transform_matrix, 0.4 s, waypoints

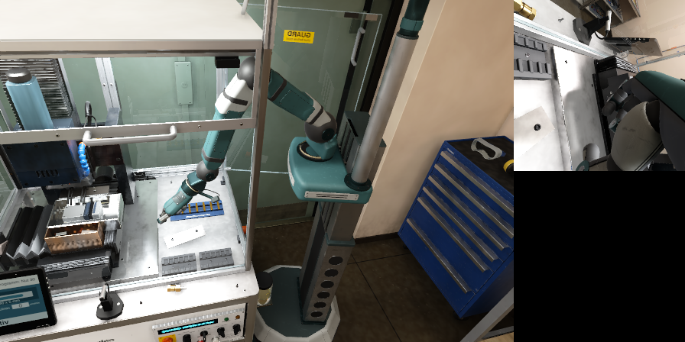R 576 194 1081, 32 -24 -92, 67 74 3, 27, tips 16 18 106, 16 76 107, 6 44 74. Base. Camera 323 1013 1958, -4 -79 -62, -100 0 7
matrix: -0.675 0.666 0.317 0.576 0.621 0.745 -0.243 0.194 -0.398 0.033 -0.917 1.081; gripper: 0.027; thumb: 0.016 0.018 0.106; index: 0.016 0.076 0.107; middle: 0.006 0.044 0.074
base: 0.000 0.000 0.000

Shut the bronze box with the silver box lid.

matrix: -0.473 0.853 0.218 0.491 0.863 0.499 -0.078 0.153 -0.175 0.151 -0.973 1.011; gripper: 0.028; middle: 0.006 0.044 0.073
